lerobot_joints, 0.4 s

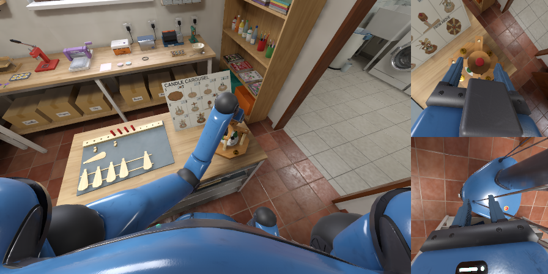R joints 1 -46 132 0 -106 -40, 84 -216 697, -34 1 -94, -58 79 22, 40. L joints -36 35 107 -5 -105 5, 570 -121 1012, 52 -28 -81, -48 -88 0, 72. Torso joints 582. Base. Camera 104 2 1498, 58 2 -82, 3 -100 0
{"right_j1.pos": 1.4, "right_j2.pos": -46.0, "right_j3.pos": 131.7, "right_j4.pos": -0.1, "right_j5.pos": -105.6, "right_j6.pos": -39.6, "right_grip.pos": 42, "left_j1.pos": -36.1, "left_j2.pos": 34.6, "left_j3.pos": 106.7, "left_j4.pos": -4.5, "left_j5.pos": -105.5, "left_j6.pos": 4.9, "left_grip.pos": 77, "t1.pos": 582.3, "forward.pos": 0.0, "left.pos": 0.0, "turn_left.pos": 0.0}

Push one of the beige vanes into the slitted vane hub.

{"right_j1.pos": 1.1, "right_j2.pos": -46.4, "right_j3.pos": 131.9, "right_j4.pos": 0.0, "right_j5.pos": -105.2, "right_j6.pos": -39.2, "right_grip.pos": 42, "left_j1.pos": -36.3, "left_j2.pos": 34.4, "left_j3.pos": 107.4, "left_j4.pos": -4.7, "left_j5.pos": -105.8, "left_j6.pos": 4.9, "left_grip.pos": 77, "t1.pos": 582.3, "forward.pos": -50.5, "left.pos": 25.1, "turn_left.pos": -0.7}
